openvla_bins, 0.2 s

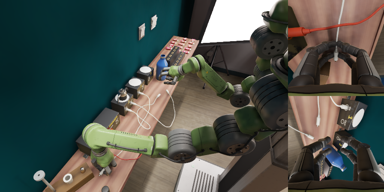R 125 -109 1033, -54 20 82, -75 -55 -36, 25, tips 18 -21 147, 18 20 147, -18 21 147, -18 -21 147. L -176 325 756, -2 74 67, 85 36 -37, 0, tips 19 8 143, 18 -5 142, -18 -11 144, -18 12 144. Base. Camera 766, 2 -74 -68

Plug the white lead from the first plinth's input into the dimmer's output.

128 128 128 128 128 128 50 128 128 128 128 128 128 128 128 128 128 128 128 128 128 128 128 128 128 0 128 127 128 128 128 128 128 129 128 128 128 128 128 128 128
